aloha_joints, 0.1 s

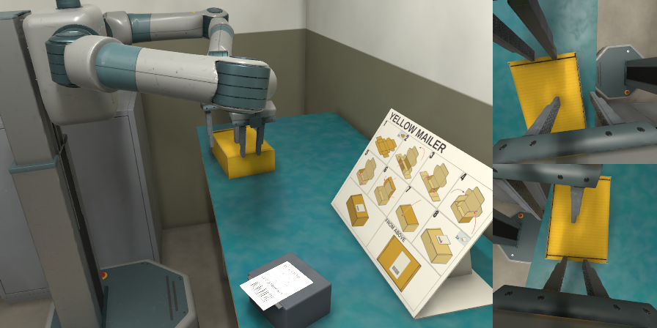R joints 87 44 -102 120 85 -64 -15, 505 -131 87, -1 27 -96, 100 0 -1, 38. L joints 89 13 -104 117 84 -78 18, 443 -19 87, -1 0 -100, -100 -6 1, 74. Torso joints 718. Base. Camera 232 -1268 612, 20 88 -44, 97 -24 -5
[1.559, 0.234, -1.809, 2.041, 1.458, -1.359, 0.312, 0.58, 1.510, 0.768, -1.775, 2.088, 1.489, -1.116, -0.255, 0.30, 0.718, 0.000, 0.000, 0.000]

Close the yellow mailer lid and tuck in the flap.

[1.614, 0.241, -1.772, 2.054, 1.538, -1.376, 0.303, 0.58, 1.546, 0.738, -1.759, 2.108, 1.502, -1.149, -0.201, 0.30, 0.718, 0.000, 0.000, 0.000]
